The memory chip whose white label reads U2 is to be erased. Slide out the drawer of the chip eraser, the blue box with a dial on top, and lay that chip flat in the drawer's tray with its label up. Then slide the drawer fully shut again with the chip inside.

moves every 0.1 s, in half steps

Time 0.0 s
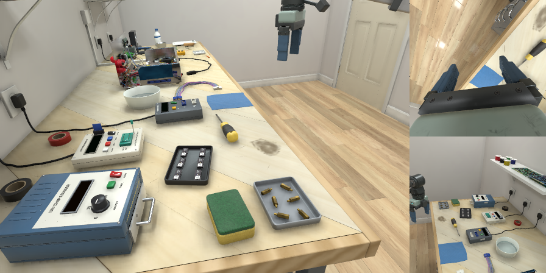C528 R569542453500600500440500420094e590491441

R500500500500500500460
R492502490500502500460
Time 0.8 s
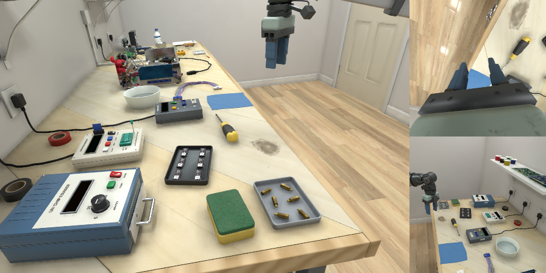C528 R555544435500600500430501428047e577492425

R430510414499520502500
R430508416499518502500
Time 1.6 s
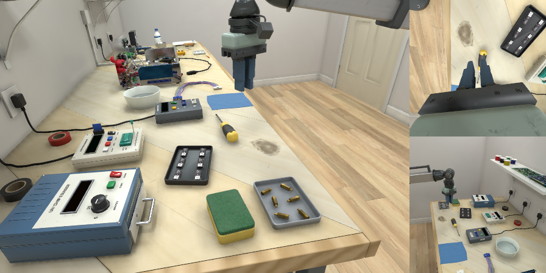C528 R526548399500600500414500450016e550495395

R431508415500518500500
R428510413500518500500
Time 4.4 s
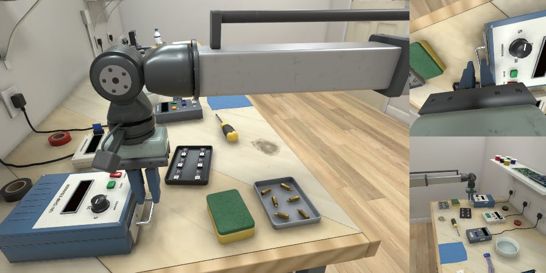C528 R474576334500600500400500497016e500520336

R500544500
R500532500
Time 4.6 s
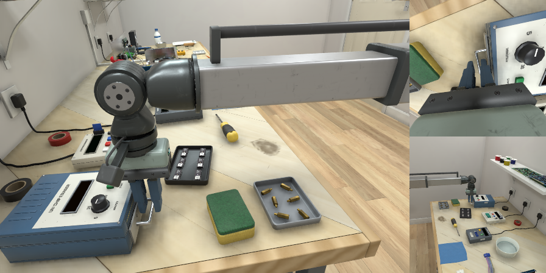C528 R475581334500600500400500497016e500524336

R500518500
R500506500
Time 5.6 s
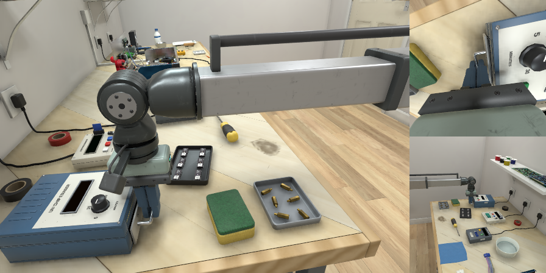C528 R474583334500600500400500496006e500526336

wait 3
R513500502
R528500501
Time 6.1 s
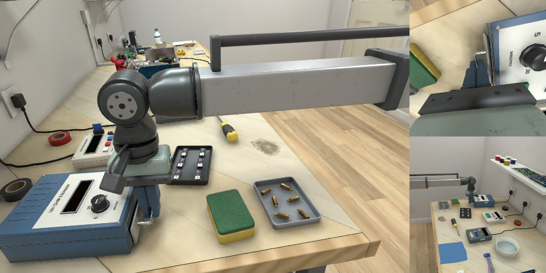C528 R475583334499600500400499496006e500526337

R547500502
R558500502
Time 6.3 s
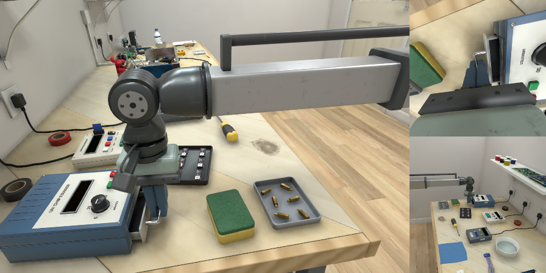C528 R480583334499600500400499496006e505526337

R564500501
R561500502
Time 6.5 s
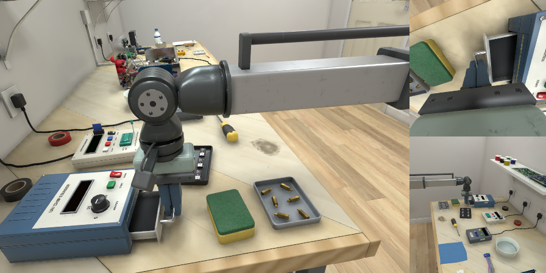C528 R486583334499600500400499496006e511526337

R549500501
R538500501499500497510
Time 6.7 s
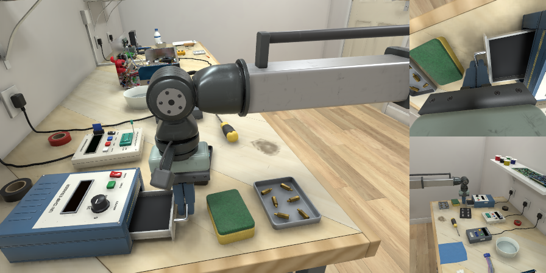C528 R492583335499600500400499496006e517526337

R522500500
R507500500500500500500
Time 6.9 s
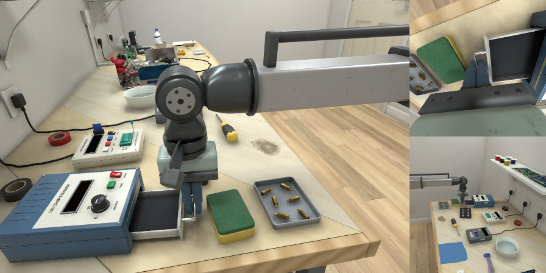C528 R494583335500600500400500496006e519526337

hold
hold
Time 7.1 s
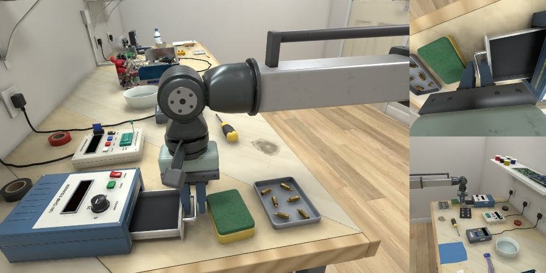C528 R495583335500600500400500496016e520526337

hold
hold
hold
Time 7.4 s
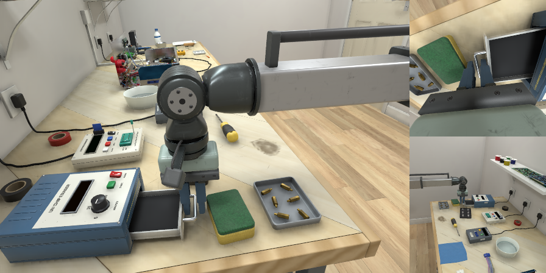C528 R495583335500600500400500496016e519526337

R500480500
R501456503500500500505
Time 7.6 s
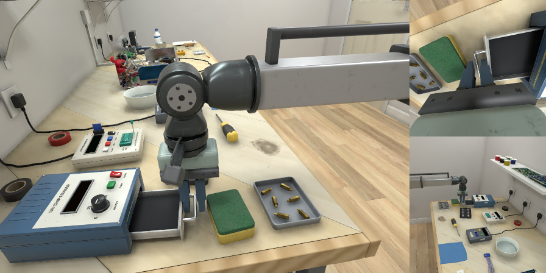C528 R495582335500600500400500496016e519525337

R501432517
R500428536500502500500
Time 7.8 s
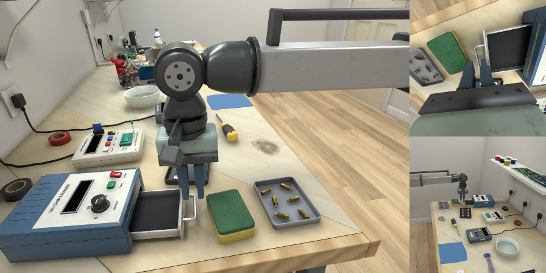C528 R495573337500600500400500497016e519519339

R504448567500504500500
R506480594500506500500
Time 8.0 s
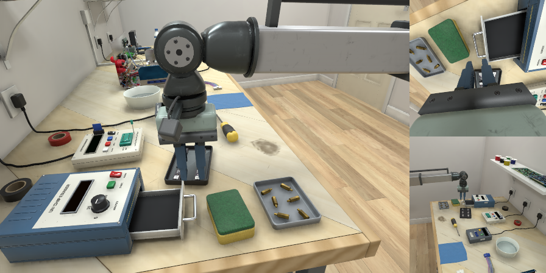C528 R495568345500600500400500498021e520513344

R508498613500506500500
R508502613500506500500
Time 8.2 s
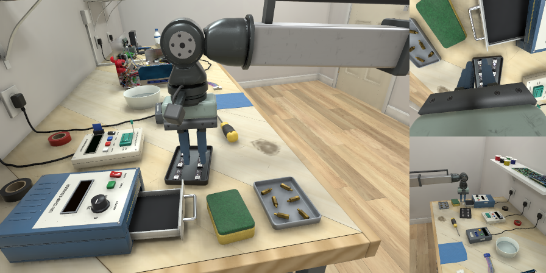C528 R495568353500600500400500500021e520513354

R507504610500506500500
R506510601500506500500
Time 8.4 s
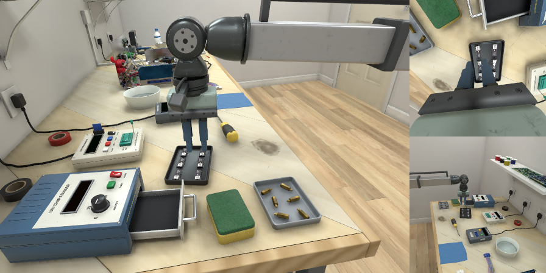C528 R496569368500600500400500503021e521513365

R504524567
R502536537
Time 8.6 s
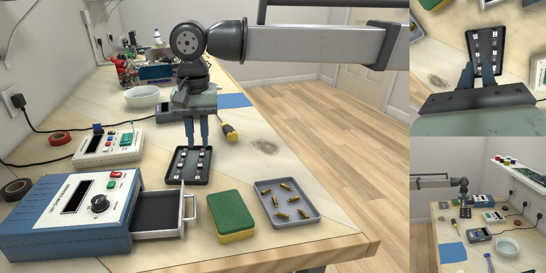C528 R497572374500600499400500504021e521515372

R500530512
R499512504
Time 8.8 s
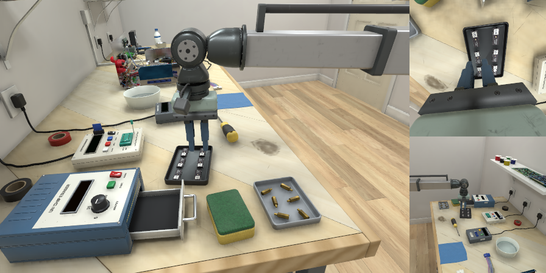C528 R496574375500600500400500504021e522518374

hold
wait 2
R500500500
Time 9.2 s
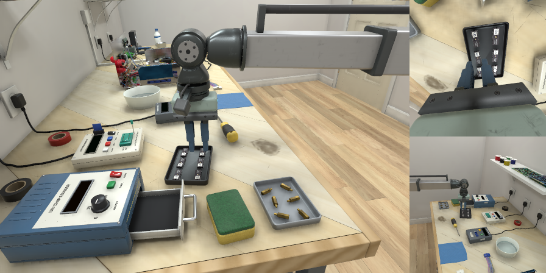C528 R496575375500600500400500504021e522519373

R500510500
R497524501500502500500
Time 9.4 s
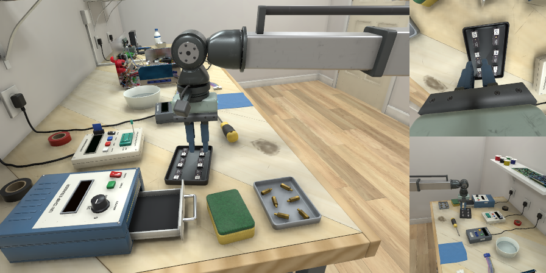C528 R497575375500600500400500504021e522519373

R497536501
R500540500
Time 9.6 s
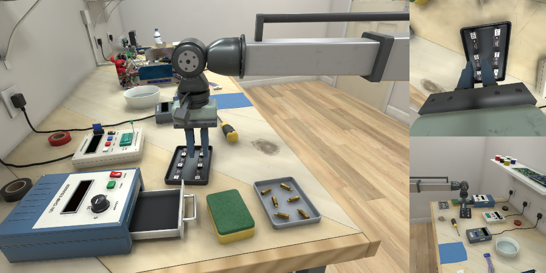C528 R496579375500600500400500504021e521523374

R500538500
R500532500
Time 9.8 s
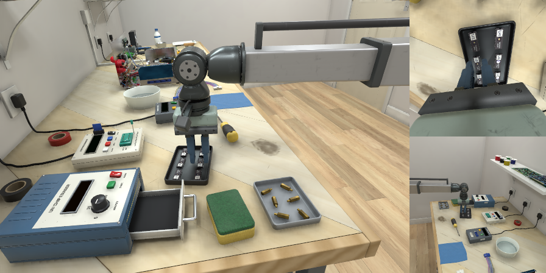C528 R496584375500600500400500504021e521526374

R500520500
R500510500
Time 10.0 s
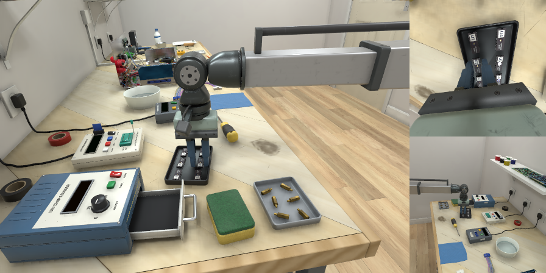C528 R496586375500600500400500504021e521528374

hold
R500500500500500500496
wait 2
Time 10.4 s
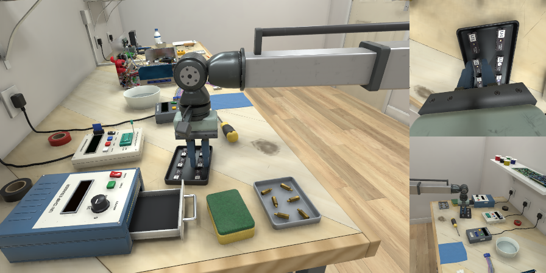C528 R496586375500600500400500504021e521529374

hold
hold
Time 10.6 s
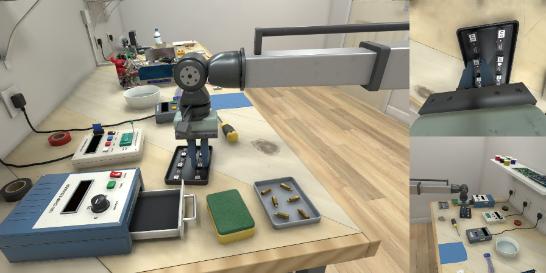C528 R496586375500600500400500504017e521529374

R500500500500500500496
hold
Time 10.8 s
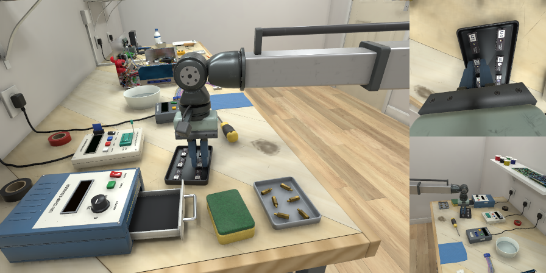C528 R496586375500600500400500504015e521529374

R500500500500500500496
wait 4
R500480500
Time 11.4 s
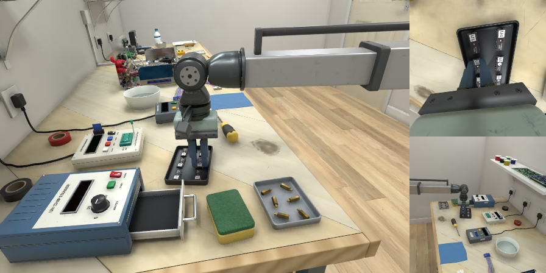C528 R496586375500600500400500504015e521529374

R498458499
R495432490
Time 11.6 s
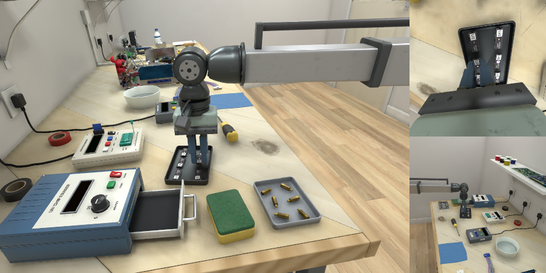C528 R496581375500600500400500504015e521525373

R489424476
R476434449500496500500
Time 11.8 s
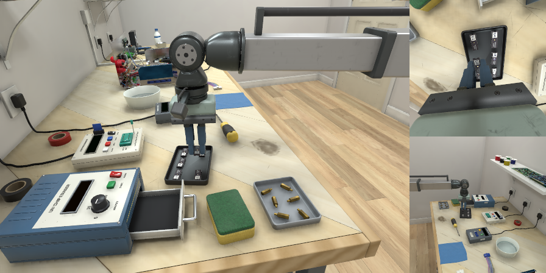C528 R495573373500600500400500504015e520518371

R463462426501494498500
R455484408501494498500
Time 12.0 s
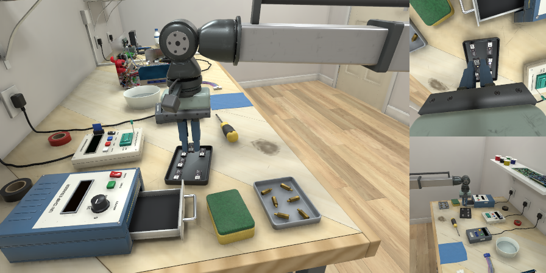C528 R492569365500600500400500502015e516514365

R454496406500494500500
R454500406
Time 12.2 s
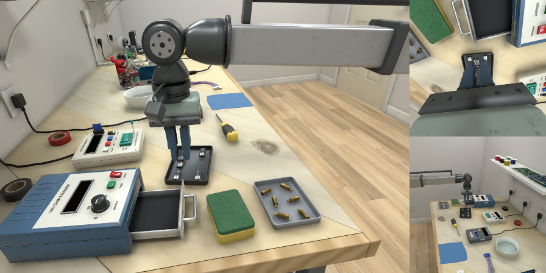C528 R488568358500600501400500501015e512513356

R456502407499496502500
R457514412500494500500
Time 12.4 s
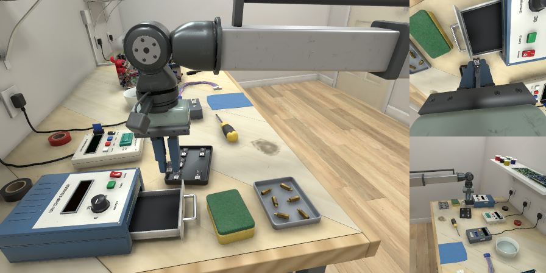C528 R482568345500600500400500499015e507513347

R464528424500494500500
R476538449
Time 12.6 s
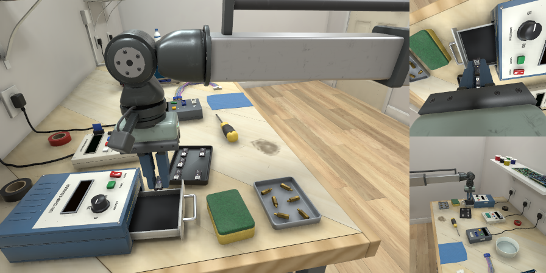C528 R478571337500600501400500497015e503516339

R490540479
R497530493
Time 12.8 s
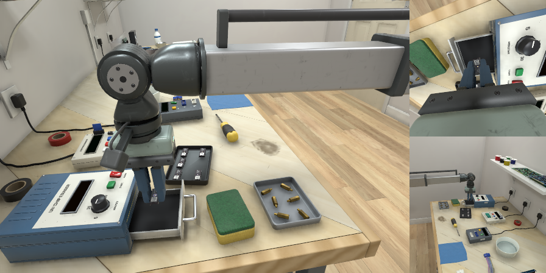C528 R477575334500600501400500496015e502519337

R499514497
hold
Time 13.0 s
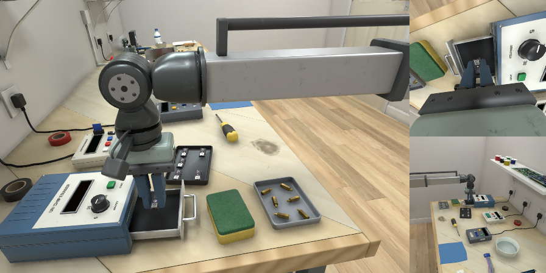C528 R477577334500600500400500496015e502521336

hold
R500500500
hold
R500508500
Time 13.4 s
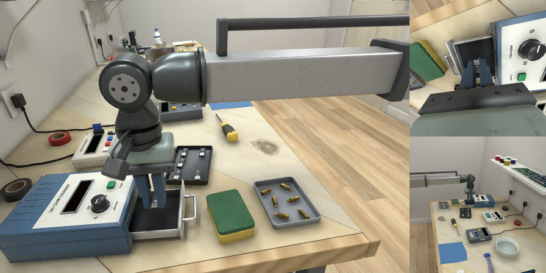C528 R477577334500600500400500496015e502521336

R500520500
R500526500
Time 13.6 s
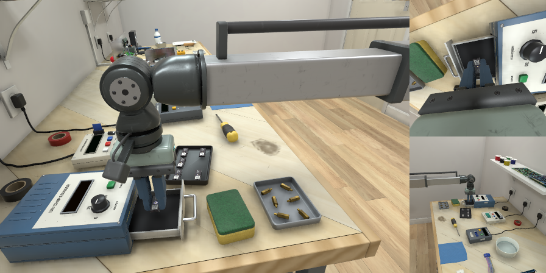C528 R477579334500600500400500496015e502523336

R500524500
R500516500500500500510
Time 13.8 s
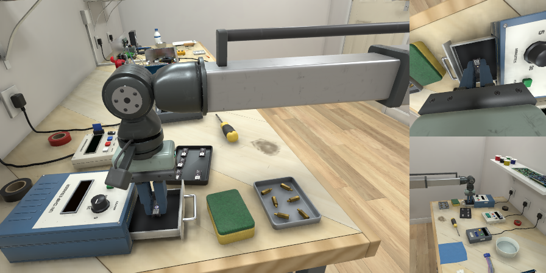C528 R477582334500600500400500496015e502525336

R500508500500500500507
hold
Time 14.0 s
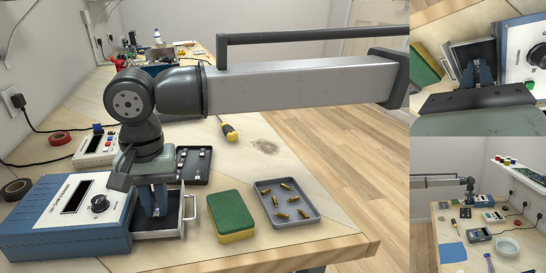C528 R477583334500600500400500496015e502526336

hold
hold
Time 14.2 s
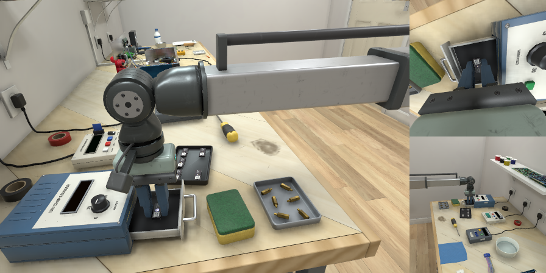C528 R477583334500600500400500496022e502526336

hold
hold
hold
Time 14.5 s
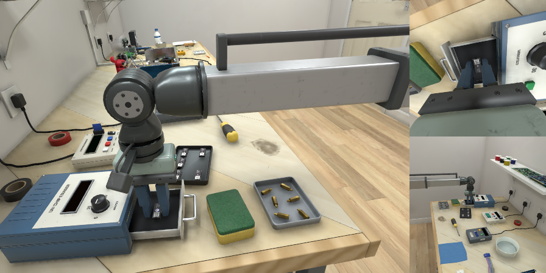C528 R477583334500600500400500496022e502526336

R500478500
R504456501500500500491
